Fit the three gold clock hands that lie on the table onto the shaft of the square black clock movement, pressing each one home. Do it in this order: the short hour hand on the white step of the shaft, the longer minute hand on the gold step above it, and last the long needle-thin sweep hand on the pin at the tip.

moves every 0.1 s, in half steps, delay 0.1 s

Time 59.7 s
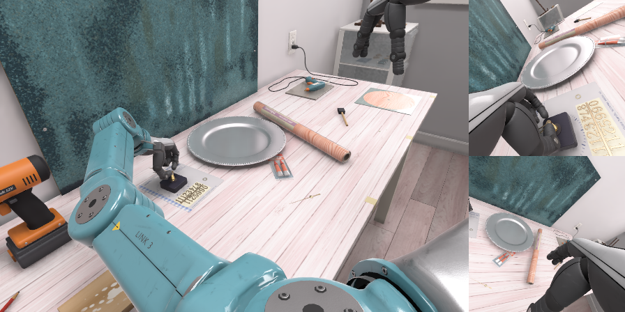C534 R564541387500600500481500598096t515488623i521606624m504606625e639515355 L455619411516599497475502403005t517467606i518439608m506456572e460573322

L500486500m500500501
L503470499m500500501
L522460495500496500500e478488479
L545464489500490500500
L574484481500484500500
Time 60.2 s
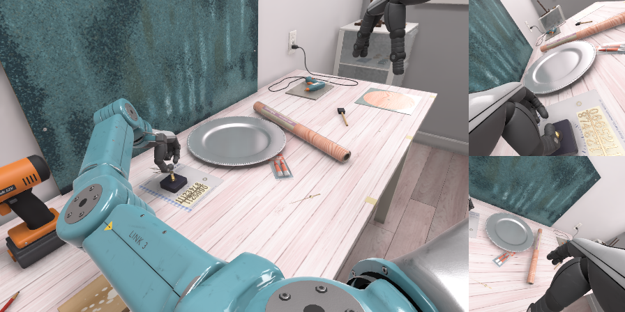C534 R564541387500600500481500598096t515488623i521606624m504606625e639515355 L457614411516599498476502403004t517467606i518439608m506457574e458572320

L593504477500480500500
L603512473500478500500
L604512475499476497500
L604512475499476497500
L604514475498476499500
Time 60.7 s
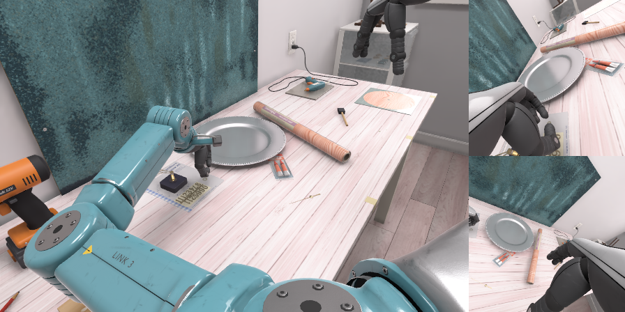C534 R564541387500600500481500598096t515488623i521606624m504606625e639515355 L483614404516599501497502400004t517467606i518439608m506457574e452576311

L603512476500474500500e518514516
L603514476501472498500e526516526
L603512476501474498500
L603514476498474499500
L602512475498474499500
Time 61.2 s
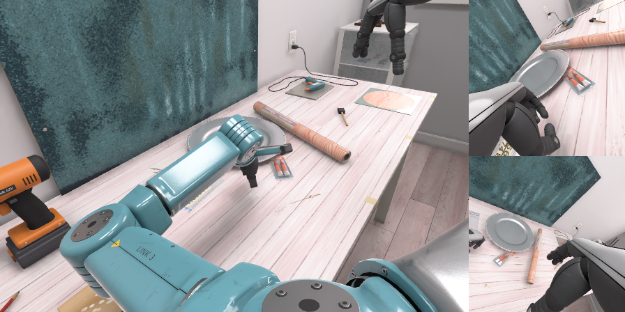C534 R564541387500600500481500598096t515488623i521606624m504606625e639515356 L510618398515599505520502402004t517467606i518439608m506457574e457580316

L601512477500474500500
L592512479500476500500
L581510481500476500500
L560508484500478500500e557510530
L543506489500480500500
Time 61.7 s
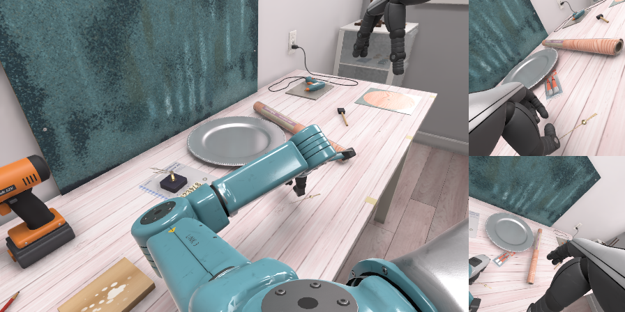C534 R564541387500600500481500598096t515488623i521606624m504606625e639515356 L533620393514599508540502408004t517467606i518439608m506457574e475588327

L520504494500488500500
hold
L499500502
hold
L502500501
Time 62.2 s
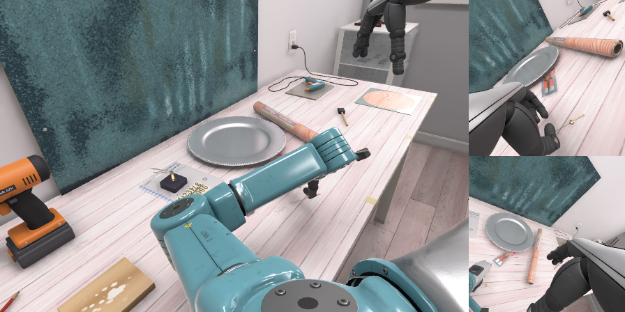C534 R564541387500600500481500598096t515488623i521606624m504606625e639515355 L538621391513599510548502412004t517467606i518439608m506457574e481588330

L509504504
L520510510
L531520515
L536528518
L525530513
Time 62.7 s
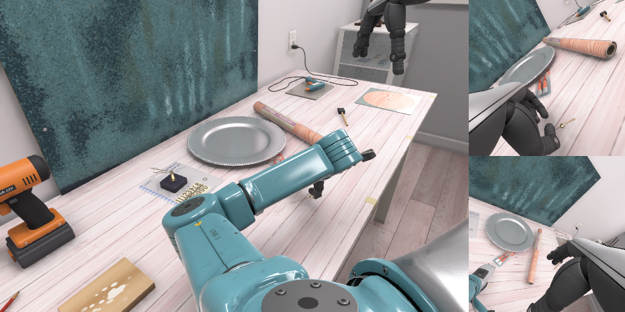C534 R564541387500600500481500598096t515488623i521606624m504606625e639515355 L543624394513599509548502412004t517467606i518439608m506457574e485589331

L508528505
L500522500
L500514500
L500510500
L500508500
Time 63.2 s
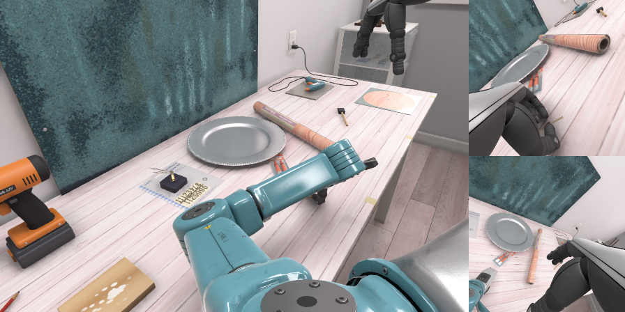C534 R564541387500600500481500598096t515488623i521606624m504606625e639515355 L545630395513599510548502412004t517467606i518439608m506457574e488592331

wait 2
Lt500498500i500502500
Lt500496500i500505500
hold
Lt500497501i500505500
Li500505500
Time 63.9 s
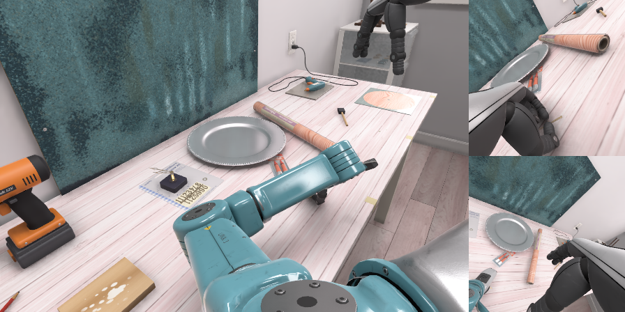C534 R564541387500600500481500598096t515488623i521606624m504606625e639515356 L546630395514599510548502412001t517465606i518441608m506457574e488592331

hold
Lt500501500
Li500502499
Lt501499499i501503498m500500497
hold
Lt501497499i501503499m500500497
Lt500497499m500500497
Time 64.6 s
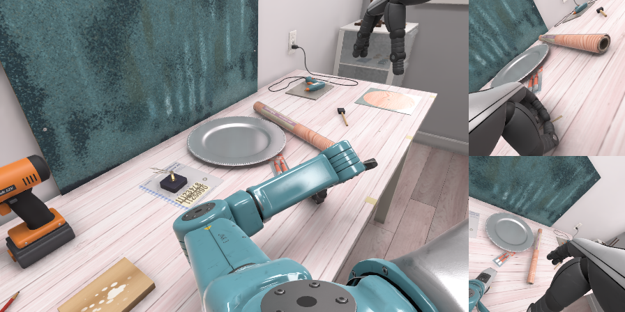C534 R564541387500600500481500598096t515488623i521606624m504606625e639515355 L545630395513599510548502412000t518464606i519446608m506457572e488592331

hold
Lm500500497
L501502498
L501500498m500500497
L501498498
L500496500
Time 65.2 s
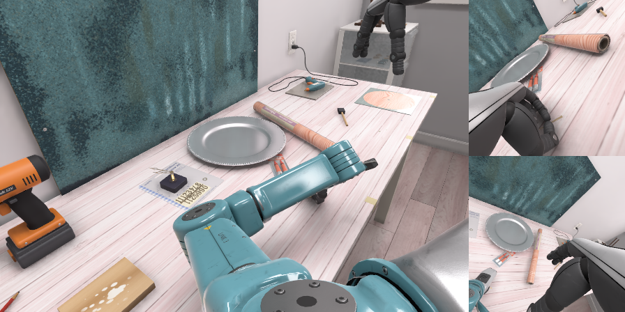C534 R564541387500600500481500598096t515488623i521606624m504606625e639515355 L545630395513599510548502412000t518464606i519446608m506457567e488592331

L500490500t500496499i500504498m500499498
L498484499t500498499i500503498m500499499e494486506
L494472501500504500500i500502499m500499501
L486458503500508500500m500500502
L465448506500510500500m500500502
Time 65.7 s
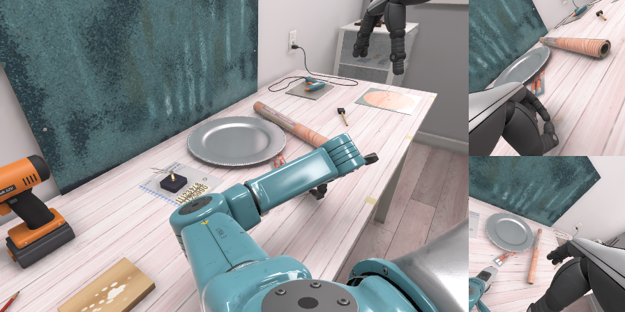C534 R564541387500600500481500598096t515488623i521606624m504606625e639515355 L545626395513599510547502412000t518464606i519446608m506456565e487590332

L440448511498510499500m500500502
L415464517498510499500
L400480519500510500500
L393490519500510500500e424480458
L390494519500510500500e430478457
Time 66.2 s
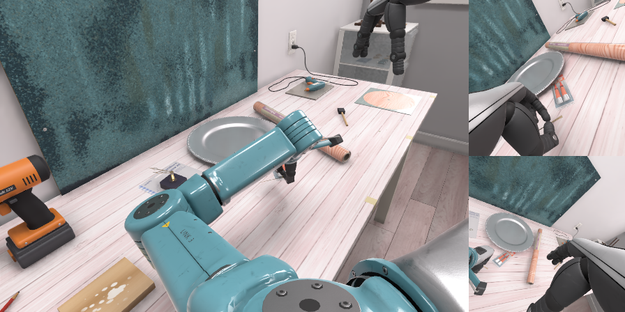C534 R564541387500600500481500598096t515488623i521606624m504606625e639515355 L525616399515599508538502408000t518464606i519446608m506456568e473584328

L390494519500510500500e438480455
L390494519500510500500e446482458
L390494519500510500500
L392494521500512500500i500503498
L392492521500512500500t500497499
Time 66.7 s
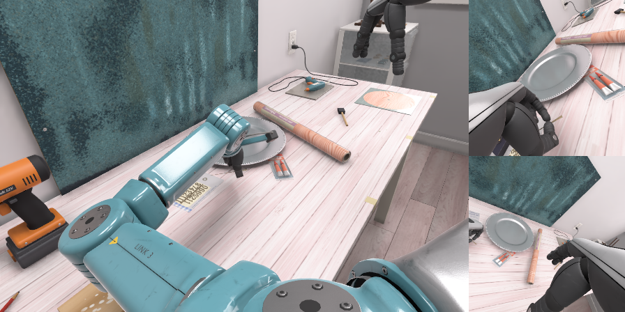C534 R564541387500600500481500598096t515488623i521606624m504606625e639515356 L499614403515599506530501405000t518464606i519446608m506456568e457579317

L392492521502510501500i501504498m500500499
L390494519502510501500t501496498m500500498
L392494521500510500500
L400500519500510500500m500500498
L414506516500510500500
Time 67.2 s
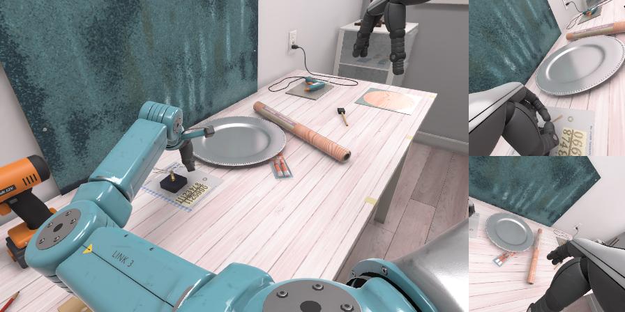C534 R564541387500600500481500598096t515488623i521606624m504606625e639515355 L467612409516599505519501402000t518464606i519446608m506456566e452575312

L439518510502510501500
L464522508502508501500
L484518502
Li500503498
Lt500497499i500502499m500500501
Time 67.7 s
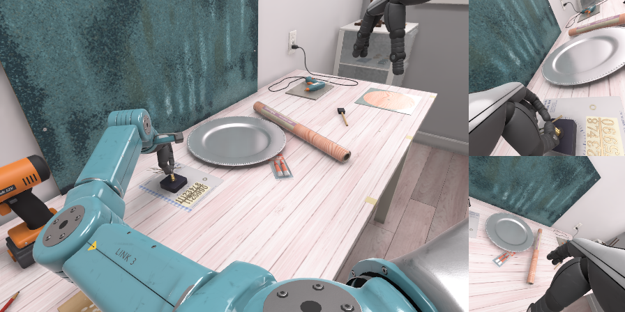C534 R564541387500600500481500598096t515488623i521606624m504606625e639515355 L455616411516599504513502401000t518464606i519446608m506456565e453575314

Lm500500502
hold
L500502500m500500502
L502504501500502500500
L502506501
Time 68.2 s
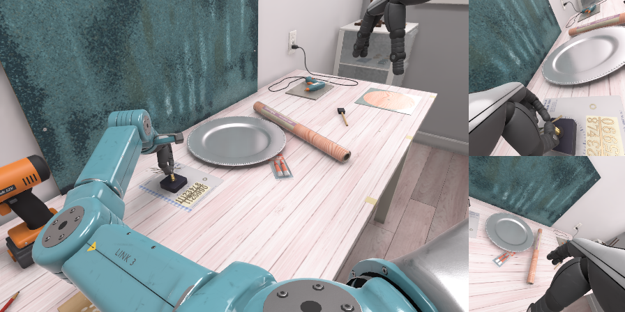C534 R564541387500600500481500598096t515488623i521606624m504606625e639515356 L455616411516599504513502401000t518464607i519446608m506456567e453575313

L500506500
L500506500
L500504500
L500506500
L500506500
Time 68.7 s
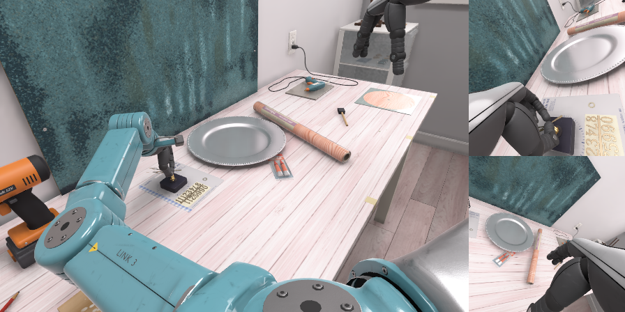C534 R564541387500600500481500598096t515488623i521606624m504606625e639515356 L455618411516599504512502401000t518464606i519446608m506456568e453576313

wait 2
L500508500t501495498i501505498
L498510499t501491496i502508496m500500499
L498514499t501487493i502512493m500500498e498498499
L499520497i502512492m500500497
L499526497m500500497
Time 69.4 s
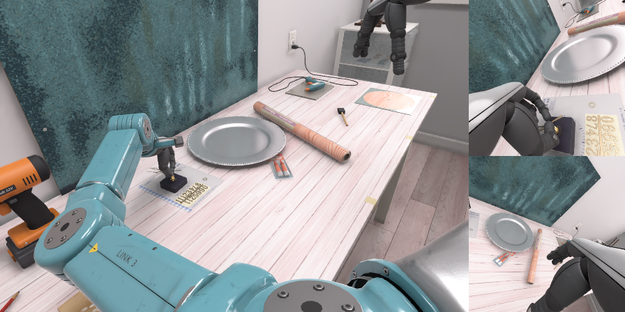C534 R565541387500600500481500598096t515488623i521606624m504606625e639515355 L455618411516599505512503401000t519464606i521446608m506456567e453576313

L498530496i501511494
Lt501492497i502508496
Lt500494499i501506498m500500501
Lt499497500i499503499m500500502
Lm500500504
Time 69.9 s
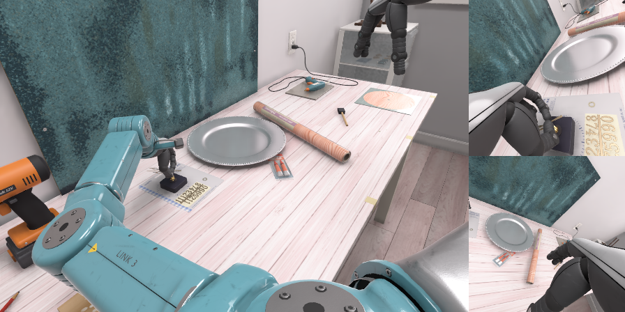C534 R565541386500600500481500598096t515488623i521606624m504606625e639515356 L455618411516598506512504401000t519463604i521447607m506456564e453576313

hold
hold
L496530495t500497500m500500502
L496532495
L494534494m500500502
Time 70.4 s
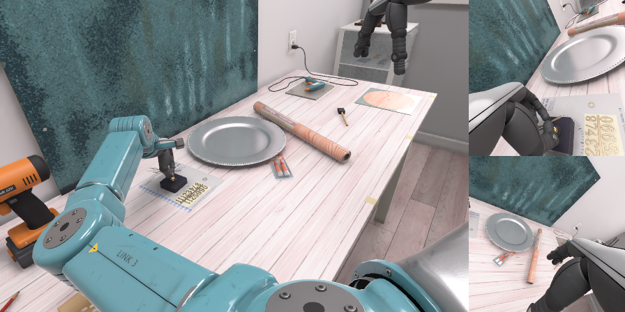C534 R565541386500600500481500598096t515488623i521606624m504606625e639515356 L455619411516598506512504401000t518463604i519447606m506456568e453576313

L495536492
hold
hold
L496524495
L497514498
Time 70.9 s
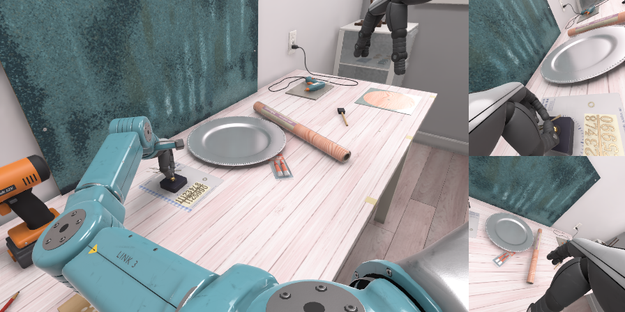C534 R565541386500600500481500598096t515488623i521606624m504606625e639515356 L455619411517598506512504401000t519463604i519446605m506456570e453576313

L498506499
L498500499m500500499
L498496499
L500494500m500500498
L500494500m500500498
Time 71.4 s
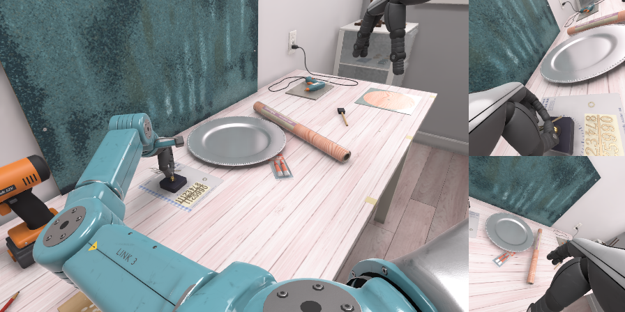C534 R564541387500600500481500598096t515488623i521606624m504606625e639515356 L455618411516599504512502401000t518463605i519447607m507456569e453575313

Lt499499499i500502499
hold
hold
L500504500t500497499i500503499
L500506500
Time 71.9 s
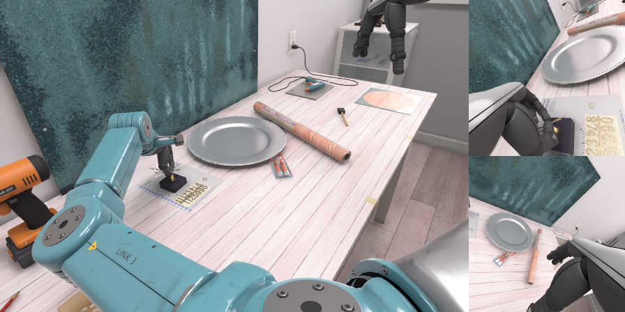C534 R564541387500600500481500598096t515488623i521606624m504606625e639515355 L455617411516599504512502401000t518463605i519447607m507456567e453575313

L500506500
L500506500t500497500i500502499
L500508500i500502499
L499510497
L499516497
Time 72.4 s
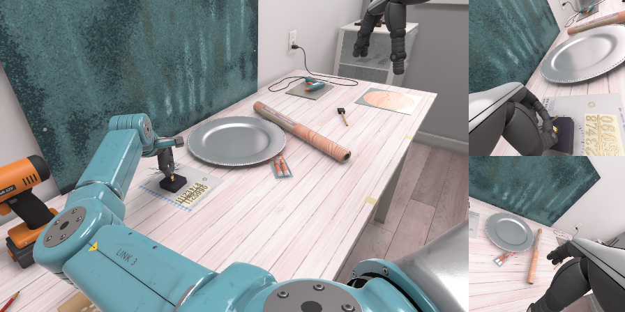C534 R564541387500600500481500598096t515488623i521606624m504606625e639515355 L455618411516599504512502401000t518461605i519449607m507456567e453575313

L499520497m500500501
L499526497
L498530496m500500502
hold
hold
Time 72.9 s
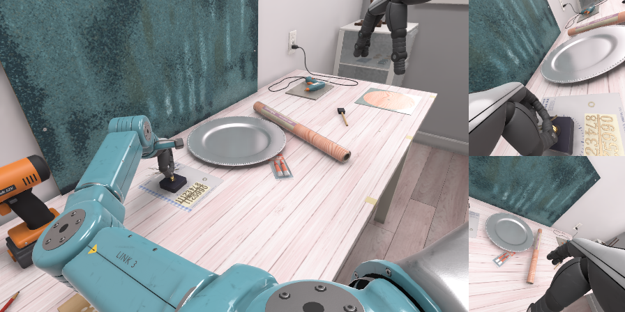C534 R565540386500600500481500598096t515488623i521606624m504606625e639515355 L455619411516598506512504401000t518460604i519448606m507456568e453576313

L499522497
L498514499
L500504500
L500498500496500502500
L502496501497500508500
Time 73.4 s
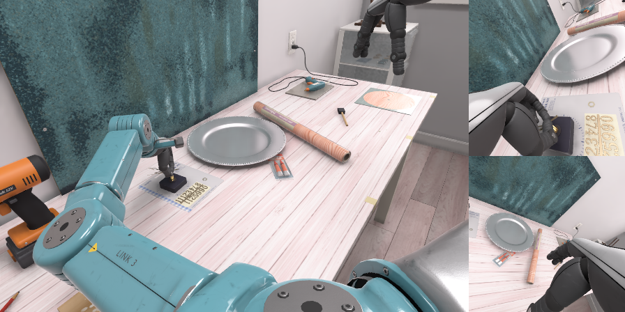C534 R565541387500600500481500598096t515488623i521606624m504606625e639515356 L455618411516599504512502401000t518460604i519449607m507456569e453576313

L502496501497500515500
L502494501498500525500t501498499i501503498
L504496500497500531500m500500499
L504494500497500531500
L504494500497500531500
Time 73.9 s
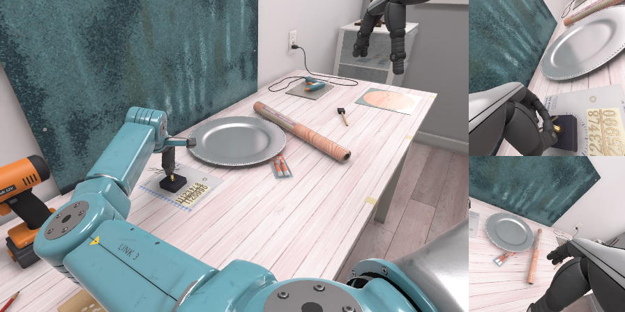C534 R564541387500600500481500598096t515488623i521606624m504606625e639515355 L455617411496600501512502401000t518460605i520449607m507456568e453574314

L503494499496500528500i500503499
L502494501496500521500t500498499m500500499e505488508
L502496501498500511500m500500498
Lt500497499
hold
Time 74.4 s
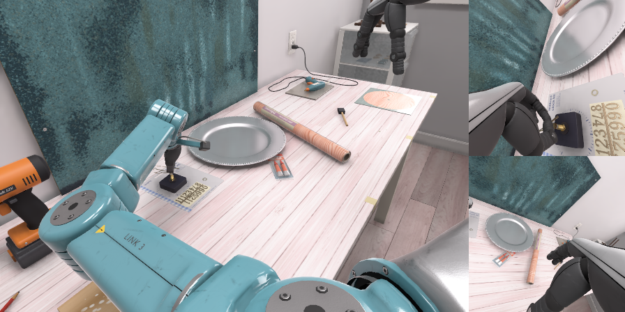C534 R564541387500600500481500598096t515488623i521606624m504606625e639515355 L455615411478598499512502401000t518461606i519449608m507456567e454572316

hold
L494500487500498496500i501503498m500499499
L490500472503496492500
L482500458502496489500
L480500449501496487500t500497498
L478500445501496487500
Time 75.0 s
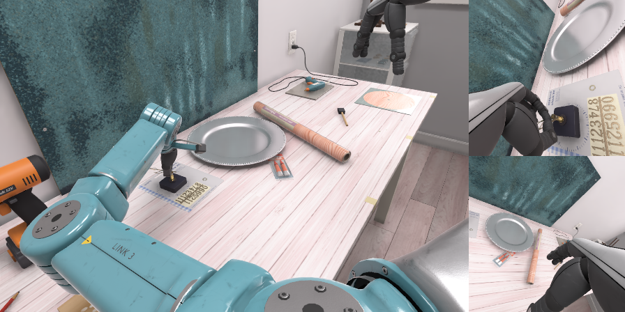C534 R564541387500600500481500598096t515488623i521606624m504606625e639515355 L453615406483599500514502401000t518460606i520449608m507455565e450572311

L478502445501494487500
L478514450503494488500
L480528456501494487500
L486542470501496487500
L492550483500496488500
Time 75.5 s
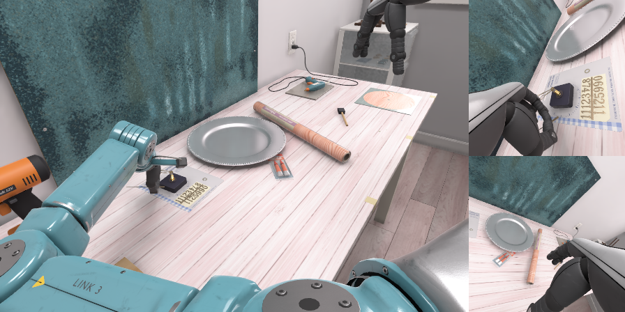C534 R564541387500600500481500598096t515488623i521606624m504606625e639515355 L448618392495600501519502402000t518460606i520449608m507455565e443573296

L495548490502496489500
L495538492502496489500
L498524496
L500514500
L500510500
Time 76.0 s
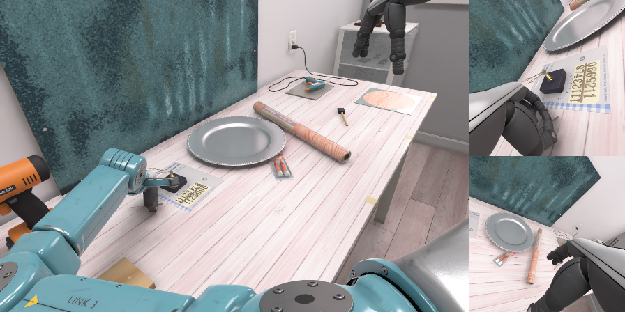C534 R564541387500600500481500598096t515488623i521606624m504606625e639515355 L447629389504600503522502403000t518460606i520449608m507455565e442576292

L500508500
hold
Lt501497499
Lt500499500i500501500
Lt500501500i500499500
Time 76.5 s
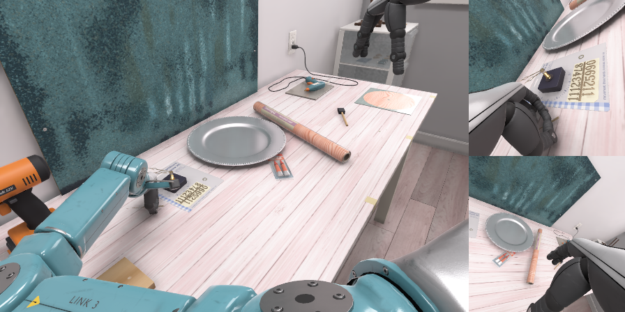C534 R564541387500600500481500598096t515488623i521606624m504606625e639515355 L447630390503600503522502403000t518460606i520450607m507455565e442576292

Lt500502500i500498500
Lt500503500i500497500
L500502500t500503500i500496500
Lt500506501i499491501m500500501
Lt500509502i499489501m500501505
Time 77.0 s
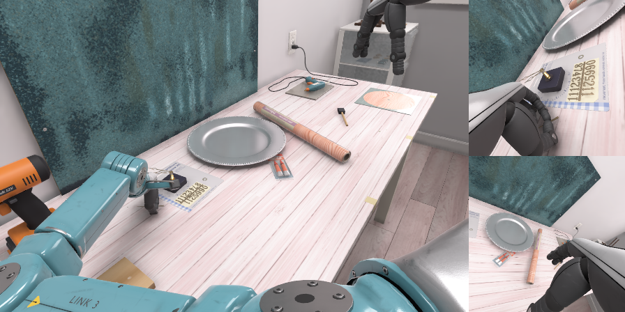C534 R564541387500600500481500598096t515488623i521606624m504606625e639515355 L447630390503600503522502402000t518463605i520448607m507455565e442576292

Lt500510503i498489502m500500506
Lt500508502i498492501m500500506
Lt500501501i498499500m499500505
Lt501498499i500503499
Lt501493498i501508498m500501499
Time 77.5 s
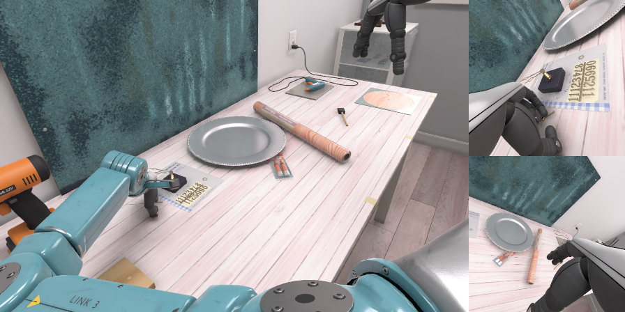C534 R564541387500600500481500598096t515488623i521606624m504606625e639515355 L447630390503600503522502402011t517471607i518435608m507456572e442576292

Lt501491496i502510496m500500497
hold
Lt500495498m500500497
Lt500497500i500502500m500500497
Lt500498500
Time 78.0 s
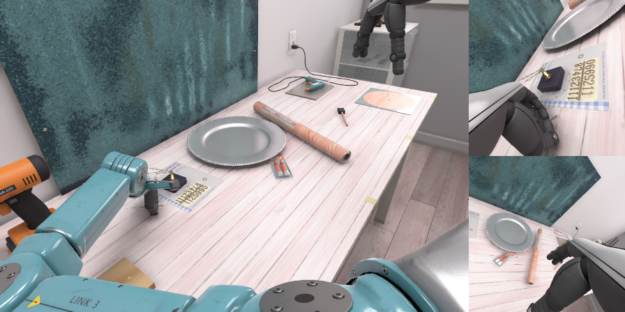C534 R564541387500600500481500598096t515488623i521606624m504606625e639515355 L447630389503600503522502402000t518461603i520446604m506456570e442577292

L499498502t500501501i499498501m501500500
L500498504t500506502i499494502m500501503
L498496506t499509504i498491503m500500506
L498496506501500498500
L496494502502500494500t499505501m500500502
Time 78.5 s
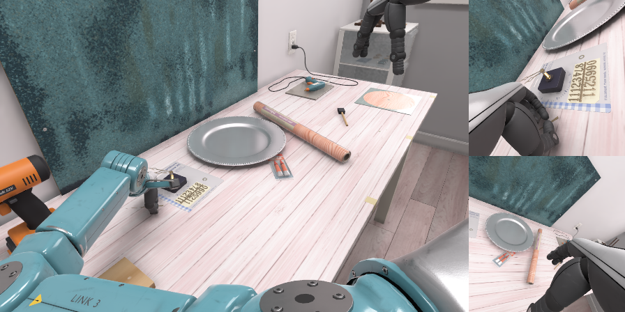C534 R564541387500600500481500598096t515488623i521606624m504606625e639515355 L447630390503600503522502402000t518463604i519443606m507457570e443577293

L492494497501502487500t500502500m500500501
L489494495503504485500e494490494
L488496497503504485500
L491498499502502489500
hold
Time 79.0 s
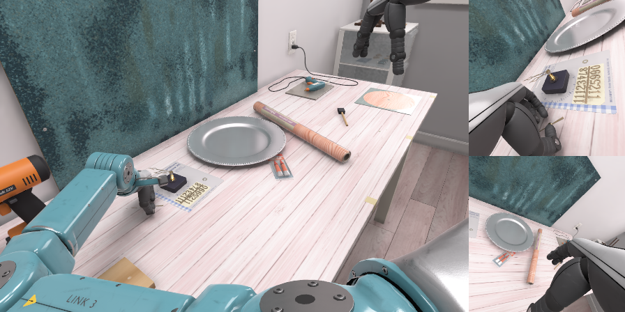C534 R564541387500600500481500598096t515488623i521606624m504606625e639515355 L445628390514599504520501402007t518469606i518437608m506457574e442575292

hold
hold
L501504498502500501500
L501508498
L501512498
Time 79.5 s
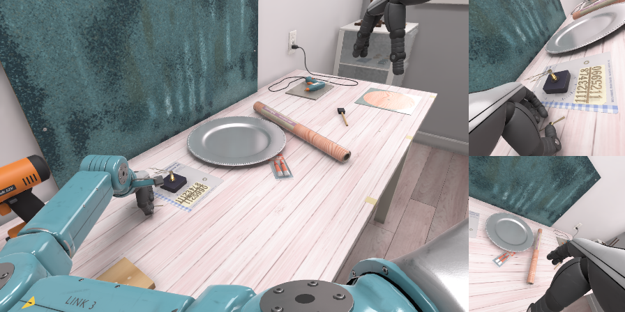C534 R564541387500600500481500598096t515488623i521606624m504606625e639515355 L445629390515599505520502402007t518469606i518437608m506457574e442575292

L500510500
L500506500
L500506500500502500500
Lt500497500i500503500
Lt500495500i501505500
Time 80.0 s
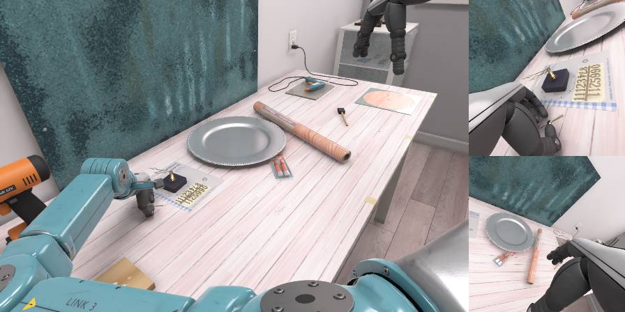C534 R564541387500600500481500598096t515488623i521606624m504606625e639515355 L445630390515599506519503402007t518469606i518437608m506457574e442576291

hold
Li501505500
Li500505500
Li500505500
Lt499498501i500505500
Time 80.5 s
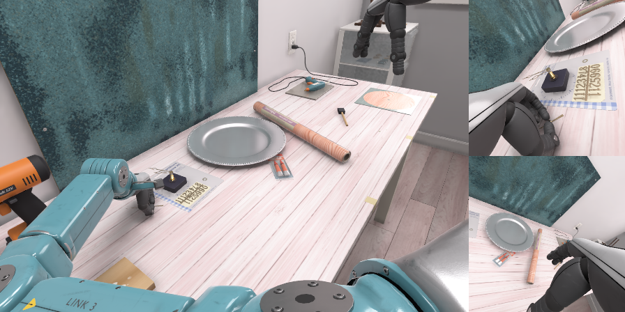C534 R564541387500600500481500598096t515488623i521606624m504606625e639515356 L445630390515599506519503402000t518464606i519444608m506457574e442576291

Lt500498501
Lt500501500i500501499
Lt500498499i501503498m500500498
Lt500498498m500500497
Lt500497499i501504498m500500497
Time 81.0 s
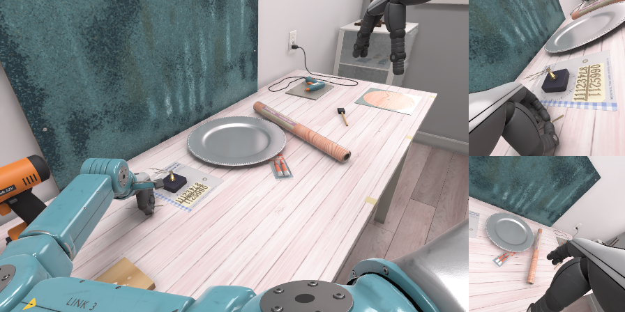C534 R564541387500600500481500598096t515488623i521606624m504606625e639515356 L445630390515599506519503402000t518464606i519446608m507457574e442576291

Lm500500497
Lm500500497
hold
Lm500500497
L501502498
Lm500500497
L500498500
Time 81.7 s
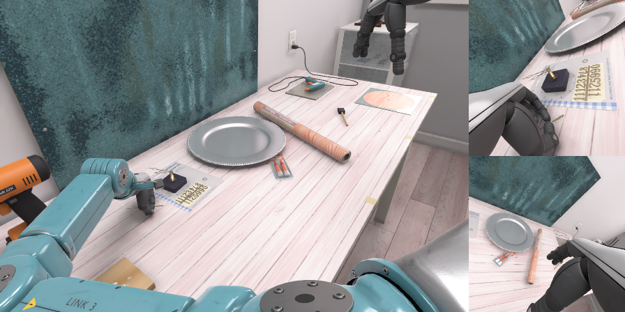C534 R564541387500600500481500598096t515488623i521606624m504606625e639515355 L445630390515599506519503402000t518464606i519446608m507457567e442576291

L500496500
L502490501i500503499m500499499
L502484501t500498499i500502499m500499500
L501474503m500500501
L502466508500502500500m500500502
